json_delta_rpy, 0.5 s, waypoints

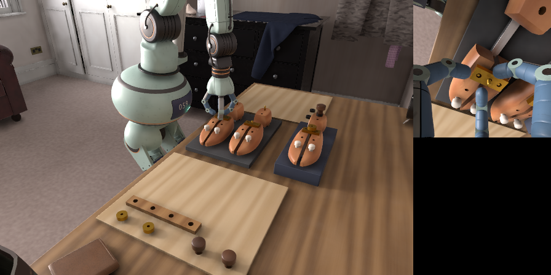R 272 -82 73, 0 0 -100, 100 0 0, 34, tips 0 -25 132, 22 12 133, -22 12 133. Base. Camera 698 -959 538, -42 76 -49, 88 48 0

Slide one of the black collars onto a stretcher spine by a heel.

{"arm": {"position": {"x": 48.6, "y": 65.4, "z": 33.3}, "rotation": {"roll": 0.1, "pitch": 0.2, "yaw": -0.1}, "thumb": {"thumb_x": 0.0, "thumb_y": 0.9, "thumb_z": 0.0}, "index": {"index_x": 0.3, "index_y": -0.6, "index_z": 0.0}, "middle": {"middle_x": 0.5, "middle_y": -0.6, "middle_z": 0.0}}, "base": {"forward": -0.4, "left": 0.1, "turn_left": 0.0}}
